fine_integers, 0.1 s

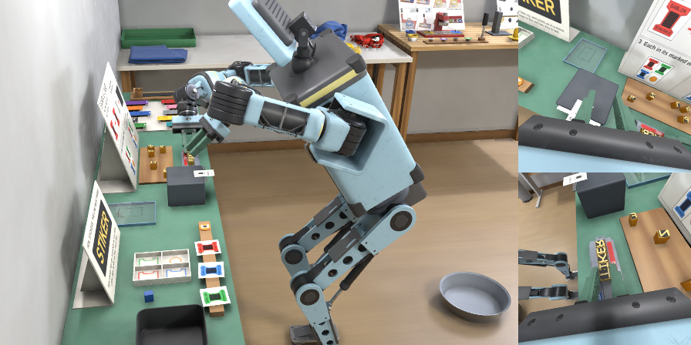R 474 -163 842, 0 72 -70, 100 1 1, 19. L 474 44 940, 71 16 -68, 23 -97 1, 33. Base. Camera 530 1625 1672, -14 -88 -46, -99 15 2
47394,-16347,84156,-17435,-17587,-7425,1924,47434,4392,93993,-27861,-3341,-12170,3316,0,0,0

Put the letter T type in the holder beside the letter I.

47461,-16274,84156,-17435,-17583,-7438,3324,47437,4402,94006,-27860,-3344,-12172,3316,-4,10,-1
